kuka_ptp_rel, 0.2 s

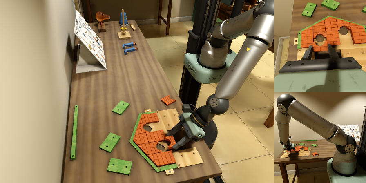R joints 4 50 -33 104 -44 18 -73, 487 -397 44, 0 -66 -75, -100 0 0, 52. Torso joints 464. Base. Camera 926 -638 690, -76 16 -63, 21 98 0

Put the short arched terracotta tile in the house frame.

PTP_REL {A1 -0.02, A2 0.27, A3 0.02, A4 -0.19, A5 0.06, A6 -0.01, A7 0.10}
GRIP(41.9)
